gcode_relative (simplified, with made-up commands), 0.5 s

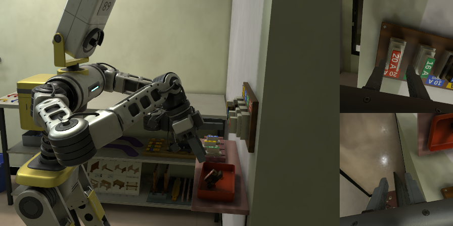R 483 -254 214, 47 0 -88, 0 100 0, 33. L 532 -80 250, 100 -1 0, 1 100 0, 39. Camera 483 -1155 576, -9 96 -27, 99 10 2

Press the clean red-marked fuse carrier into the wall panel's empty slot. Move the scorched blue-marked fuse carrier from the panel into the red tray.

T1 G91 G1 X4.8 Y39.1 Z9.3 A-0.1 B-3.0 C0.0 S38.7
T2 G91 G1 X-7.0 Y86.6 Z-26.8 A-0.6 B15.9 C0.4 S38.7
